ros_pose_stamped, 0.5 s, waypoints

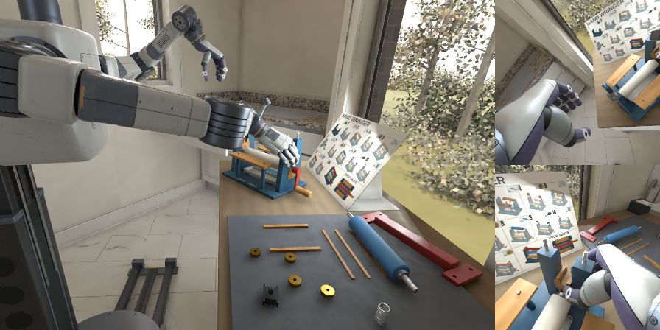R 687 72 970, 50 27 -82, 53 -85 4, 30, tips 21 27 125, 20 68 125, 4 75 126, -12 76 122, -28 78 109. L 471 350 1219, 0 0 -100, -98 -20 0, 42, tips 15 -18 125, 21 -75 125, 4 -76 125, -12 -76 122, -27 -78 109. Base. Camera 292 -714 1258, 28 89 -35, 96 -28 4
right_pose: {position: {x: 0.6866, y: 0.0721, z: 0.9699}, orientation: {x: -0.917, y: -0.268, z: -0.289, w: 0.064}}
right_gripper: {position: 0.0298}
right_thumb: {thumb_x: 0.0208, thumb_y: 0.0268, thumb_z: 0.1247}
right_index: {index_x: 0.0201, index_y: 0.0678, index_z: 0.1255}
right_middle: {middle_x: 0.0039, middle_y: 0.0755, middle_z: 0.1255}
right_ring: {ring_x: -0.0121, ring_y: 0.0763, ring_z: 0.1221}
right_little: {little_x: -0.0275, little_y: 0.0780, little_z: 0.1092}
left_pose: {position: {x: 0.4712, y: 0.3501, z: 1.2194}, orientation: {x: -0.775, y: 0.632, z: 0.002, w: 0.001}}
left_gripper: {position: 0.0421}
left_thumb: {thumb_x: 0.0152, thumb_y: -0.0184, thumb_z: 0.1246}
left_index: {index_x: 0.0211, index_y: -0.0752, index_z: 0.1252}
left_middle: {middle_x: 0.0042, middle_y: -0.0758, middle_z: 0.1253}
left_ring: {ring_x: -0.0124, ring_y: -0.0759, ring_z: 0.1217}
left_little: {little_x: -0.0274, little_y: -0.0780, little_z: 0.1088}
base: {forward: 0.0000, left: 0.0000, turn_left: 0.000}

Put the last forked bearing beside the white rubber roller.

right_pose: {position: {x: 0.6869, y: 0.0720, z: 1.0200}, orientation: {x: -0.917, y: -0.268, z: -0.289, w: 0.065}}
right_gripper: {position: 0.0380}
right_thumb: {thumb_x: 0.0210, thumb_y: 0.0220, thumb_z: 0.1248}
right_index: {index_x: 0.0199, index_y: 0.0727, index_z: 0.1257}
right_middle: {middle_x: 0.0039, middle_y: 0.0805, middle_z: 0.1255}
right_ring: {ring_x: -0.0121, ring_y: 0.0814, ring_z: 0.1221}
right_little: {little_x: -0.0276, little_y: 0.0830, little_z: 0.1092}
left_pose: {position: {x: 0.4713, y: 0.3501, z: 1.2193}, orientation: {x: -0.775, y: 0.632, z: 0.002, w: 0.001}}
left_gripper: {position: 0.0423}
left_thumb: {thumb_x: 0.0156, thumb_y: -0.0176, thumb_z: 0.1242}
left_index: {index_x: 0.0208, index_y: -0.0746, index_z: 0.1258}
left_ring: {ring_x: -0.0124, ring_y: -0.0757, ring_z: 0.1217}
base: {forward: 0.0000, left: 0.0001, turn_left: 0.000}
